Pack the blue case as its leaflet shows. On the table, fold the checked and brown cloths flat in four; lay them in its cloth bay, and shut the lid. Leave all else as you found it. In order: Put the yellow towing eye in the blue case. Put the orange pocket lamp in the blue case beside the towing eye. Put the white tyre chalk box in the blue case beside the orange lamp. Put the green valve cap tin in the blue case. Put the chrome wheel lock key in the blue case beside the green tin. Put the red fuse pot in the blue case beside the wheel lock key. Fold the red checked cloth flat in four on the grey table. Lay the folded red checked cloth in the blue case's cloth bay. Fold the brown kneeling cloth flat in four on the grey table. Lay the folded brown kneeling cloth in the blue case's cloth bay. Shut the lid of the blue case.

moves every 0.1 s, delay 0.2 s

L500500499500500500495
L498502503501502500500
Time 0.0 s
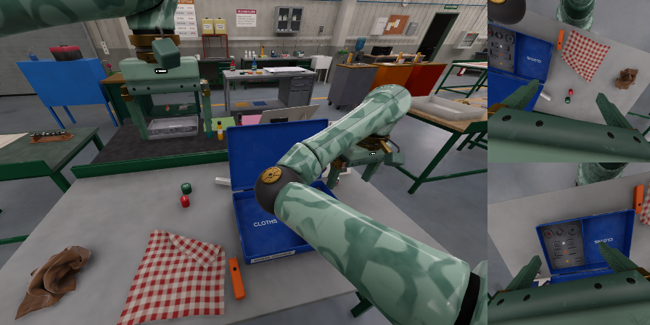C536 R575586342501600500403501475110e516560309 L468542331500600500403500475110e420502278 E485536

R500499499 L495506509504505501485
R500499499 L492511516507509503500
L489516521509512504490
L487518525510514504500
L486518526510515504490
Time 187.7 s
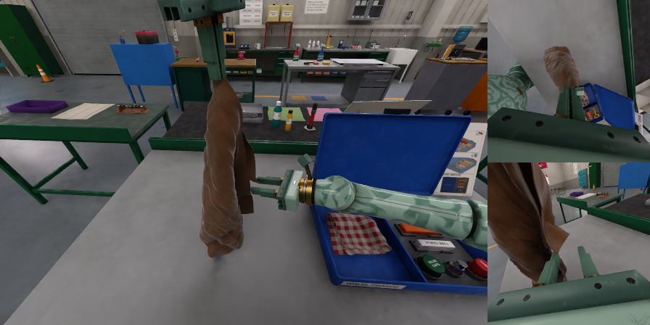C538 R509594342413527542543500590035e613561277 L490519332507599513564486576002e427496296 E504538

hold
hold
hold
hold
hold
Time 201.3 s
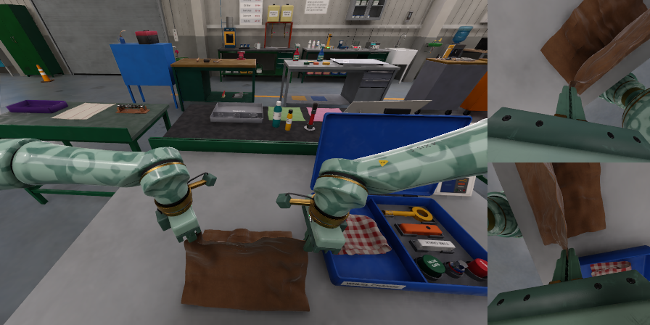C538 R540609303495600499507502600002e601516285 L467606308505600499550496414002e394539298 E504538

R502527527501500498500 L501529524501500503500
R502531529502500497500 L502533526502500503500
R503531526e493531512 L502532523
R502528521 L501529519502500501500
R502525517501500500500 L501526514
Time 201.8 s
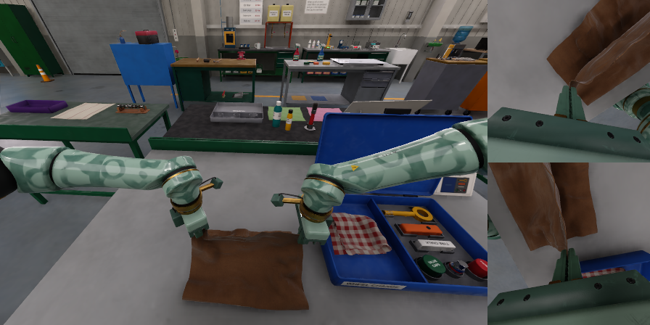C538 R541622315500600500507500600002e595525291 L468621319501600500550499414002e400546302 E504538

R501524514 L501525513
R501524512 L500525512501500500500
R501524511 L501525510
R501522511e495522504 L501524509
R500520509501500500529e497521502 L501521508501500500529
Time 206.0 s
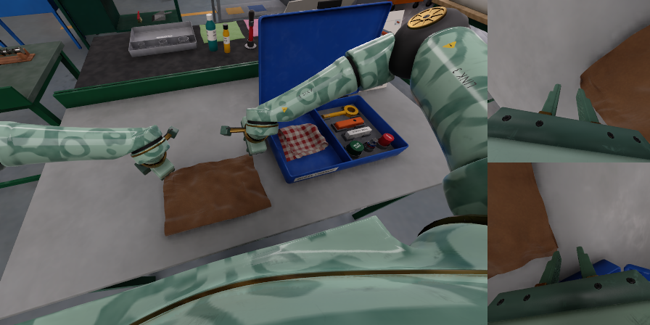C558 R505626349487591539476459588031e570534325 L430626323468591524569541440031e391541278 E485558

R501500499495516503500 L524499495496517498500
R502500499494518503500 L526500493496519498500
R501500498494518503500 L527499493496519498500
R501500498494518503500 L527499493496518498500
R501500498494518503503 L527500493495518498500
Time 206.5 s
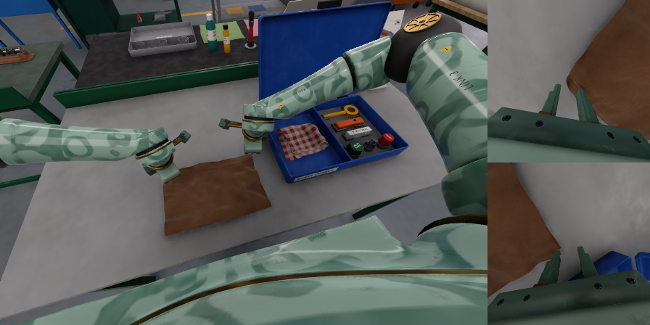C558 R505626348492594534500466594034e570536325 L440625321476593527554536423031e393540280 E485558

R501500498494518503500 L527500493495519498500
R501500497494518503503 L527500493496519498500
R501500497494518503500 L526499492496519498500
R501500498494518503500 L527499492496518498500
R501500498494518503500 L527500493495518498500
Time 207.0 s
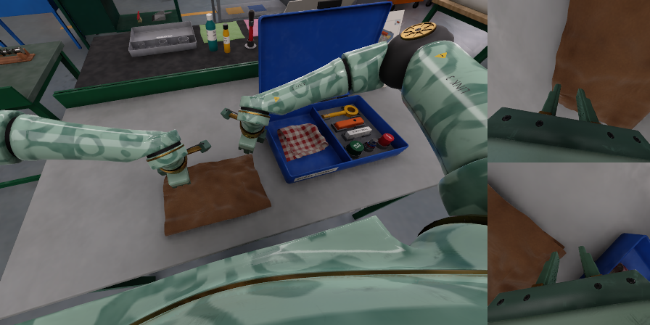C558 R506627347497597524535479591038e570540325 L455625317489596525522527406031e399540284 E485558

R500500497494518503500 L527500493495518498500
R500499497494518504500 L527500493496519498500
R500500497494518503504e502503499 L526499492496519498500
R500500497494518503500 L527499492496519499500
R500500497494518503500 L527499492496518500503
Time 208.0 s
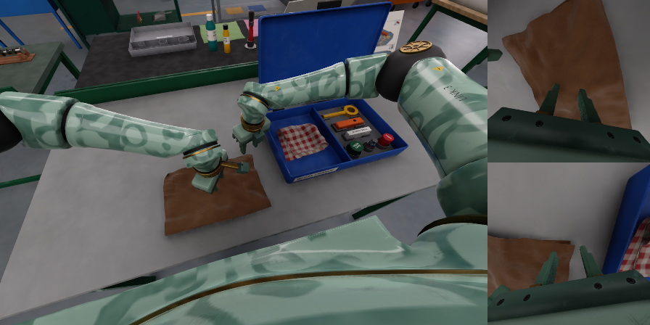C558 R506627345496600505584501554042e573545324 L481625309502599512461512409036e415539292 E485558

R501499496494516503500 L526499493497519503504
R503499488496510502500 L526499493496519503500
R505500480498505501500 L526500493496518503500
R505500484 L527499492497518502500
L527499492497519502504
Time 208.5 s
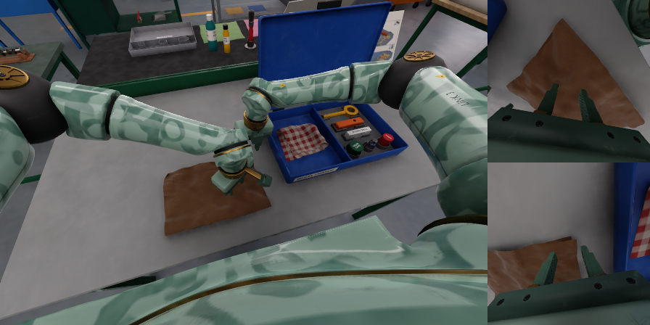C558 R506627341490599497596510527046e577548323 L496625305498600504430502429040e434538296 E485558

L526499493497519503500
L526500494496518503500
L526500493496518503500
R500499499 L526500491497518503500
L521502487498514502500e523507497
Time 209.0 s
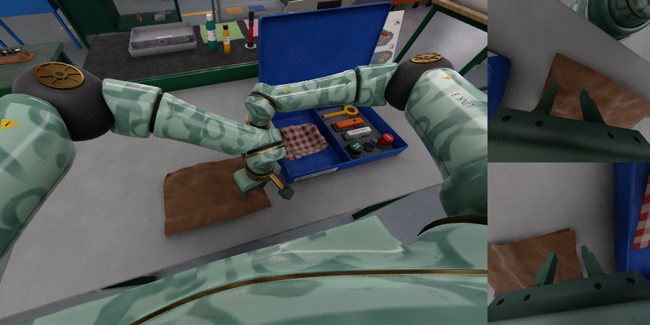C558 R507627338490599497596510526046e578549323 L510625302494600499410494456044e450538295 E485558

L516505485499509501503e514514497
L506506496499505500500e503516499
L499505508e497514499
L497503510500500500500e495510500
hold
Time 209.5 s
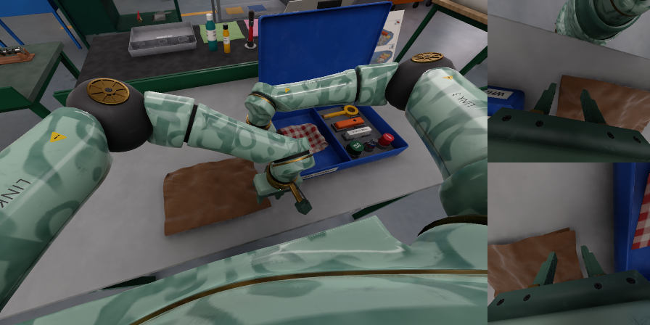C558 R507627338490599497596510526046e578548323 L518626297491600497404490474047e457542294 E485558

L500500500
hold
hold
R499510502501500498504 L499509497501500498503
R498520503501500496506 L498518496501500497505
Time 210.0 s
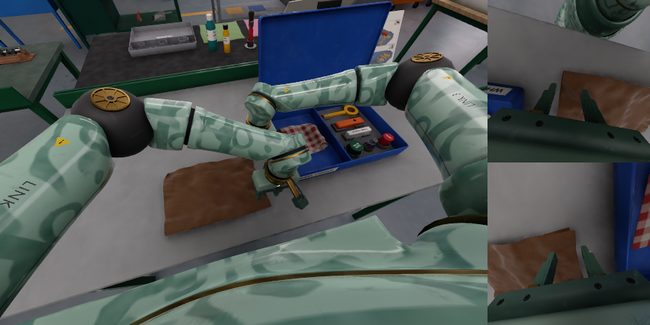C558 R507627338490599497596510526046e578548323 L517627300491600497404490474047e456544294 E485558

R497525503501500496500 L498522496501500496500
R498521503501500497500 L498520497
R499518501 L499518498
R500515500501500500487 L500515499500500499487e499515497
R498509499 L498509499e496512498
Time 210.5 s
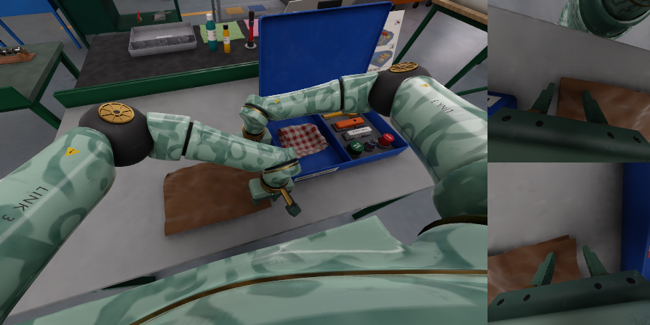C558 R506638339496600498596505526052e572554323 L517637298495600499404495474052e454551293 E485558

R496503498500500500478 L496503499501500500474
R493503498 L492502498500501501500
R493503498500501500490 L492502498500501500490
R493503497500501500490 L492503498500501500490
R492503497500501500491 L492503498500501500492
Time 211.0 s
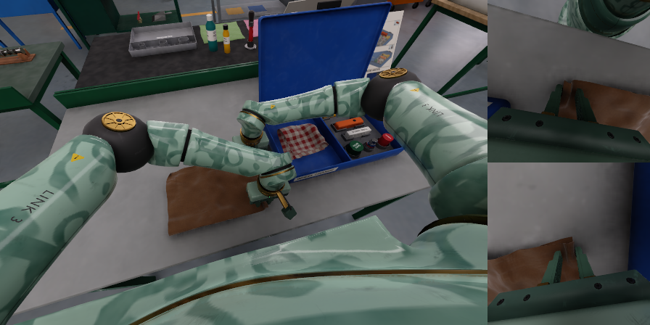C557 R504640339495600499596505526017e571555323 L515639298495600499403495474016e452553293 E485558

R492503497499501500491 L491503497500501500492
R493504498 L491503497500501500494
R494504498500501500500 L493503498499501500494
R496504498 L495503499499501500495
R498504499500501500500 L497503499
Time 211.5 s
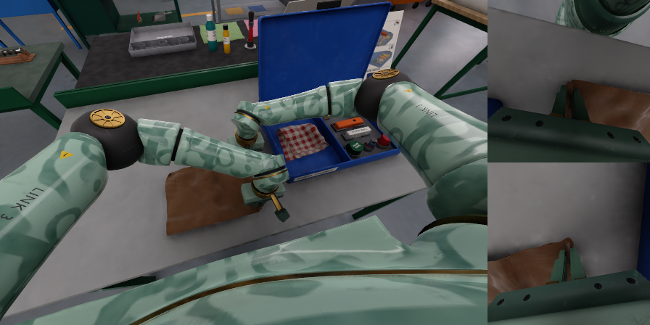C557 R501640338495600498597505525008e567556324 L511639297496600499403496476010e448553294 E485558

hold
hold
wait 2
R497495498500500498500 L495494498
R493485497500499497500 L491484497501499499500
R488475497501498497495 L488475497501498497500
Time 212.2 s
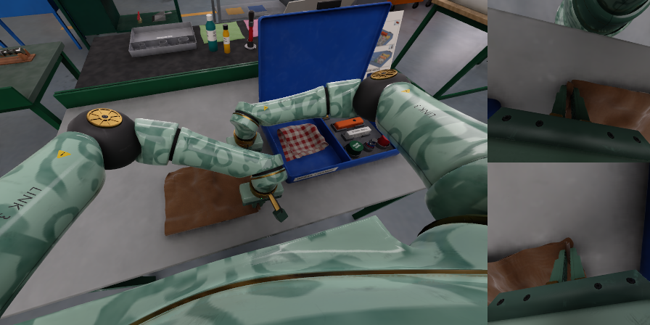C557 R500639338495600499597505524007e567556324 L511639297496600499403496477010e447552294 E485558

R486471495501498498500 L486471496501497497500
R484469494501498498500 L484468495500498498500
R481467493 L481467494500499499490
R478466492 L477466493
R476466491 L475466493e470478497
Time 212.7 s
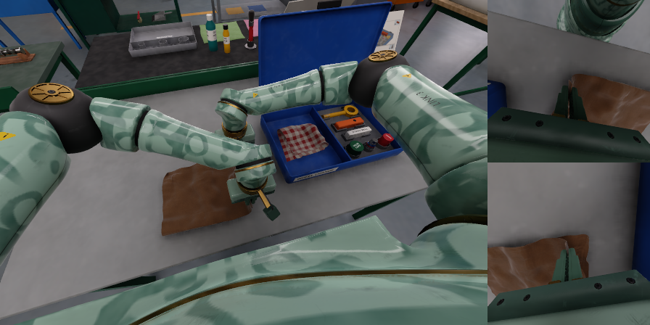C558 R492624335500600500596500527002e560547326 L502623294500600500404500474004e435541295 E485558

R479472492 L478471493
R483478495 L483478494
R491489497 L491488497
R497496499 L497496499
hold
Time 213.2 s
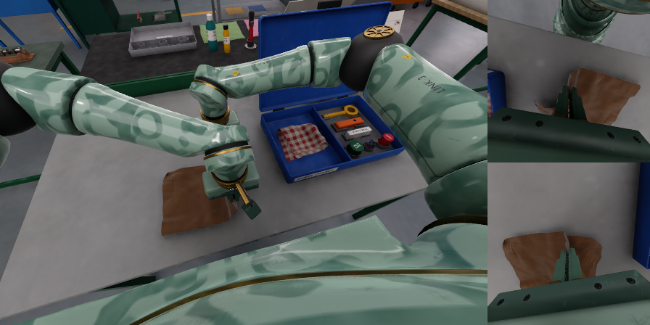C558 R483612333500600500596500527002e553540326 L493611292500600500404500474004e424533294 E485558

hold
hold
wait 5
R488498496 L487498497
R474496492 L473496493
R459497488 L458497490
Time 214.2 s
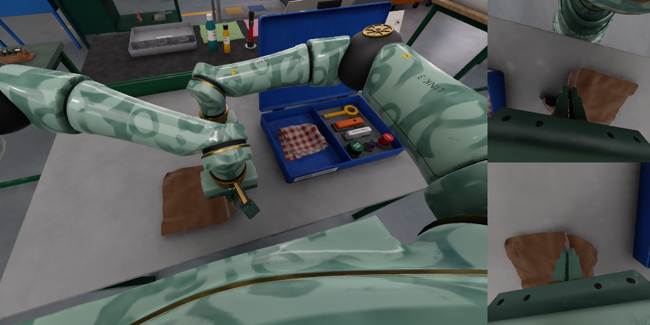C558 R482612332500600500596500526002e551540326 L492610291500600500404500474004e422532293 E485558

R451500486 L450500488
R452507485 L451507488
R456513486 L456513488
R462521488 L461522489
R467527489 L466527490
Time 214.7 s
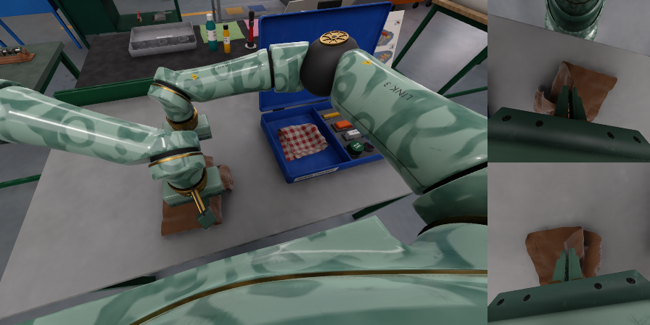C558 R461613327500600500596500527002e528543320 L470611287500600500404500474004e401530284 E485558

R473527491 L472527492
R478524493 L478524493
R482522494 L482522494
R484522494 L484521495
R486521495 L485521496
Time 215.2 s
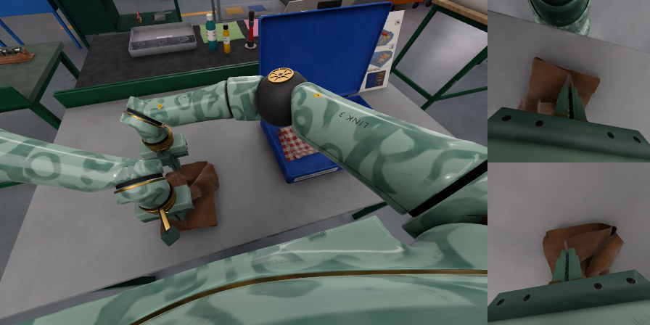C558 R445625322500600500596500527002e513552310 L455624282500600500404500474004e390536277 E485558

R488518496500500500531 L487519497500500500530
R493511498 L492511498
R497504499
hold
L501500500
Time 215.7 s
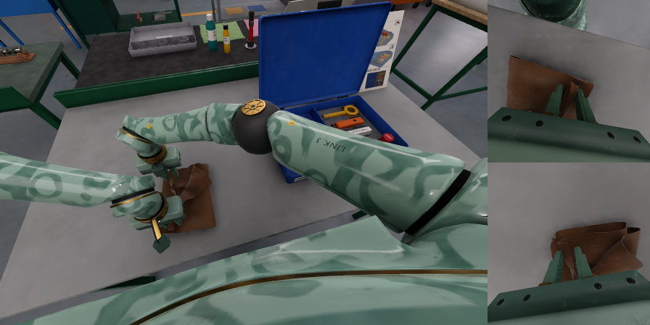C558 R440634320500600500596500527033e506557303 L448633281500600500404500474034e387540274 E485558

hold
R499499500500500501500 L499499499
R493498498499500504500 L493497497499500504500
R486494496498500508500 L486494495498500508500
R482482494497500511500 L482483495497500511500
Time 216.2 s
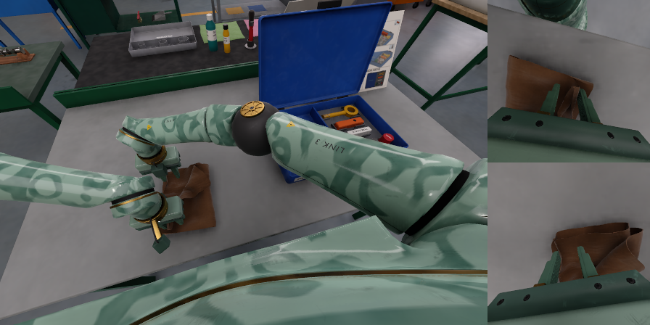C558 R439634320499600500596501527033e506557303 L448633281499600500404499474034e387540274 E485558

R484471494497500511500 L484472495496500511500
R495469498498500505500 L495469498498500505500
R507475501500500498500 L507474501501500498500
R508485502 L508484502
hold
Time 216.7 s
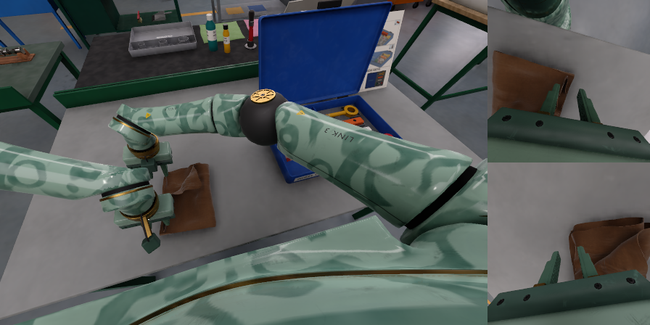C558 R433623319486599496595514526033e510552308 L442622279486599496405486474034e387529274 E485558

R501499500
hold
hold
hold
L499489500
L494480501500500500503
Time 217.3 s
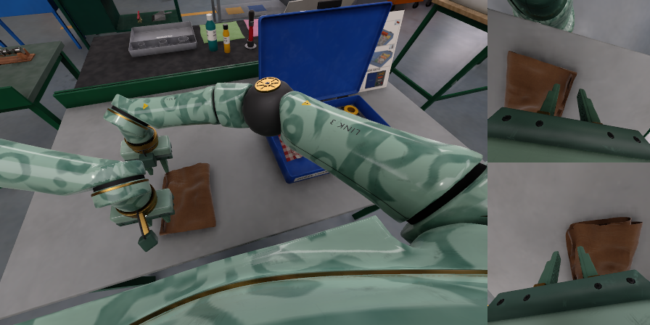C558 R435620319488599496596512526033e511551309 L444620280488599497404488474034e387529274 E485558

L479480504500500498500
L464487507501500497507e468494459
L455492509501499496500e462504448
L452494510501500497504e466510446
L452494510501500497500e473511448
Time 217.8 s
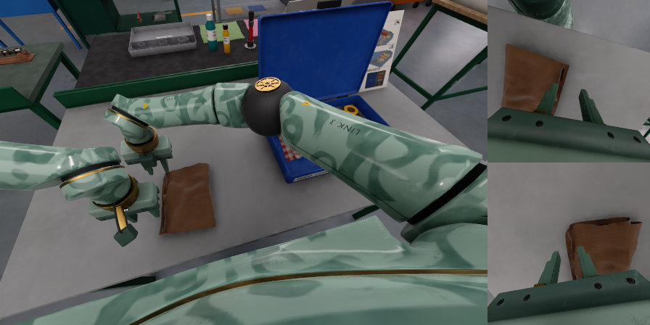C558 R435620319488599496596512526033e511551309 L433612282491600498404491474041e375524259 E485558

R501500499501499500500 L452494510501500497503e479510451
R503501496501496499500 L453495510501500497500
R505500493501492499504 L455495511502500498500
R508501488501487499500 L464496508501500498500
R510501486502483499500 L474497505
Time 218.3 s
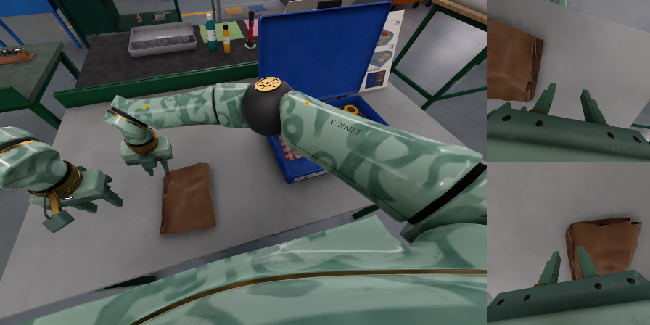C558 R435621318489599497595512529033e511551309 L411610287498600499404498473048e366528238 E485558

R511501484502482499500 L486498503
R511502484502482499504 L495499501501500500500
R511502484501482499500
R511502483501481499500
R511501483502481498500
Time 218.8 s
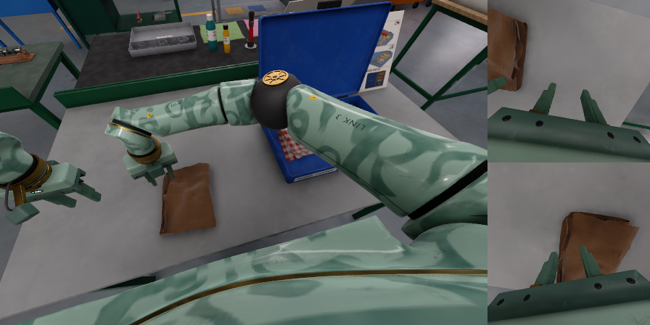C558 R440622311491600497583509555041e514549312 L399609290500600500404500473048e364529231 E485558

R511501484502481498504
R510502484502482499500
R511502484502482499500
R511501484502482499500
R511502484502481498505
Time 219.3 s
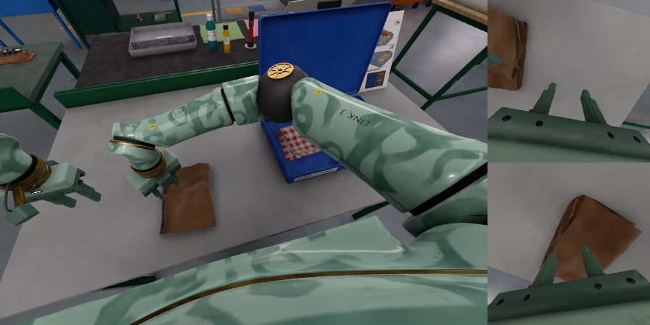C558 R445623302495600498558505581045e517547314 L399609290500600500404500473048e364529230 E485558

R510502484501481498500
R510502484501482499500
R511502484502482499500
R511501484502482499504
R511501483502481499500
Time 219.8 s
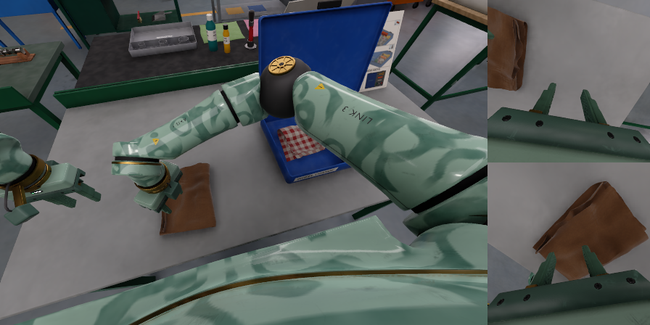C558 R451624294497600500528501596050e517544314 L399609290500600500404500473048e364529230 E485558

R511502484502481498500
R510502484502482498500
R510502485501483499503
R508501487501486499500
R506501491501489499500
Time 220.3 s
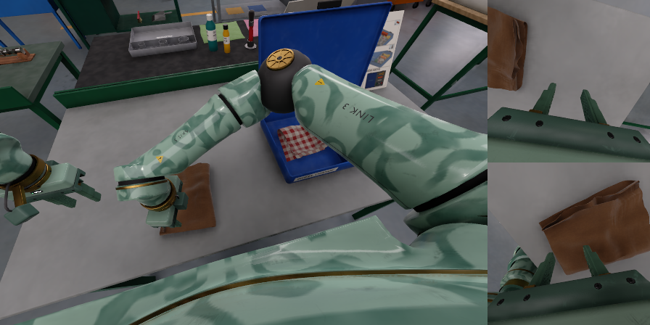C558 R455625286499600503498497600054e516542314 L399609290500600500404500473048e364529230 E485558

R504500495
R502500498500498500500
hold
hold
hold
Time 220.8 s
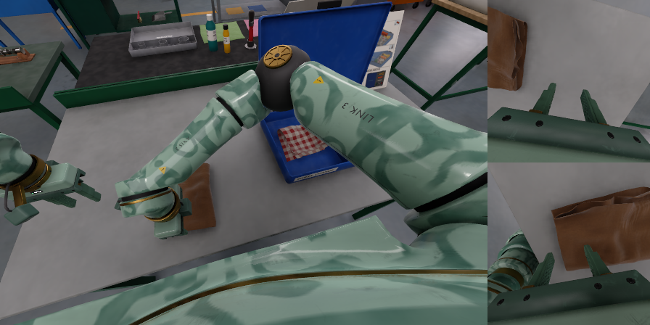C558 R458625282499600504481496598057e515541314 L399609290500600500404500473048e364529230 E485558

hold
hold
L501500501
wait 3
R500511500501500500500
R501523500
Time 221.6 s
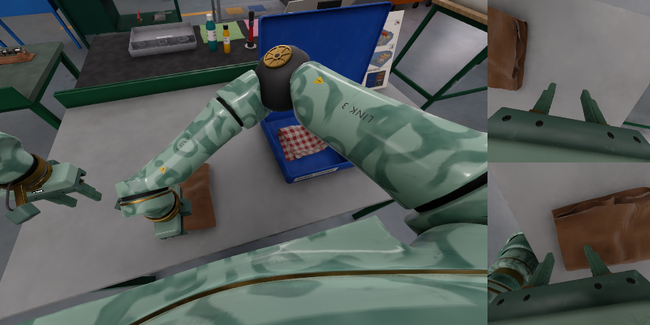C558 R458625282499600504481496598057e515541314 L399609290500600500404500474048e364529231 E485558

R501528499501500500500
R501525499
R501521499501500501500
R500517500501500501489
R500510502
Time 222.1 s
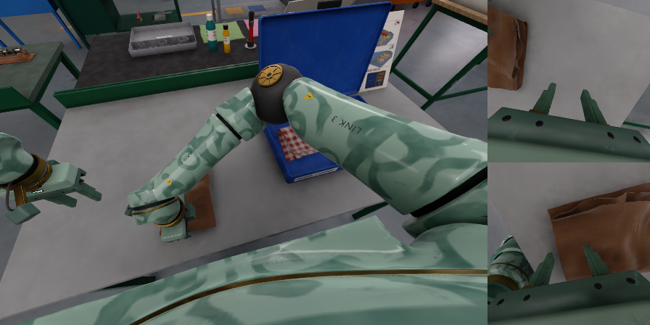C558 R458637282500600505481495598057e514549312 L399609290500600500404500473048e364529231 E485558

R499503503500501500486
R499504507
R499504507500501500490
R500504508500501500500
R500504508500501500490 L500499500
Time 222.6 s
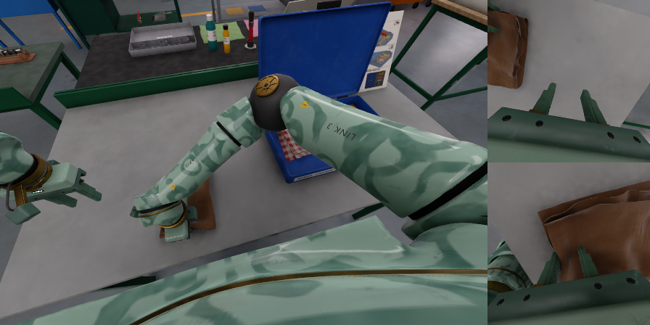C557 R458639284499600506482494598027e514550312 L399609290500600500404500473048e364529231 E485558

R500504509500501500490
R500505508499501500491
R500505508499501500492
R500505508500501499494
R500505507500501499494
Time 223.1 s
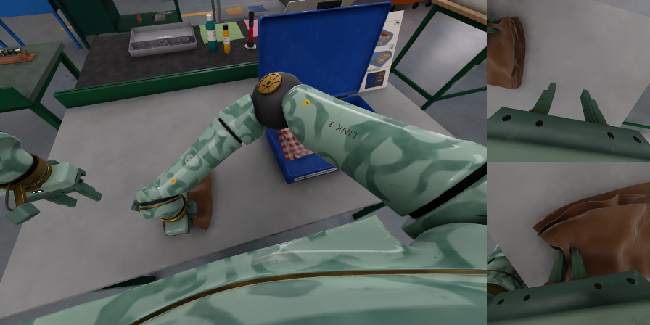C557 R457639287499600506484494598011e515550312 L399609290500600500404500473048e364529231 E485558

R501506505500501500500
hold
R501504503500501500500
R501495504499501499490
R500483507498500499500
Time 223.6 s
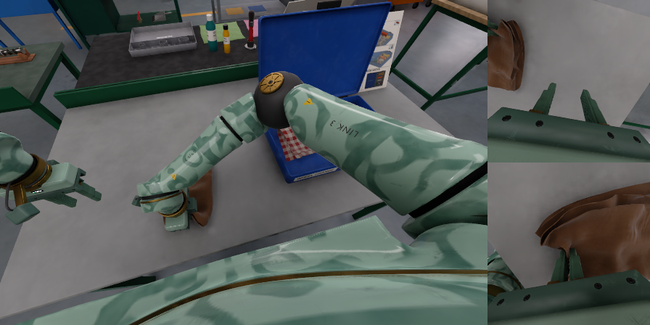C557 R457639289499600506485494599005e515550313 L399609290500600500404500473048e364529231 E485558

R500471507498499499500
R499463507498498500500
R499462507498498500500
R499463508498498499500
R500467507498498499500
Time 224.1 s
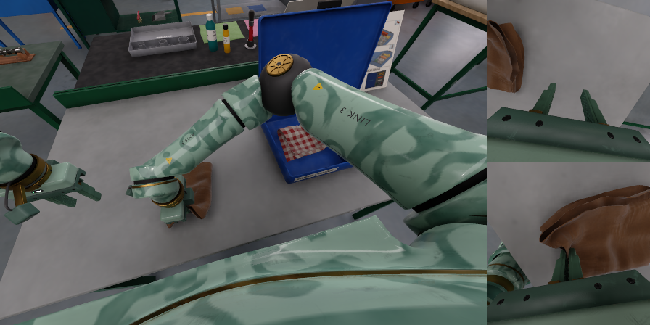C558 R457627292499600503484497599003e518540316 L399608290500600500404500473048e364529231 E485558

R500473505498499499500
R500485503
hold
R500499500
hold
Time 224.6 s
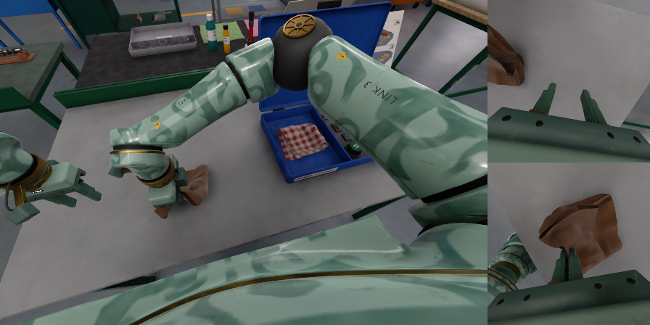C558 R457614295500600500482500598003e520533317 L399609290500600500404500473048e364529231 E485558

hold
hold
hold
hold
R500501500
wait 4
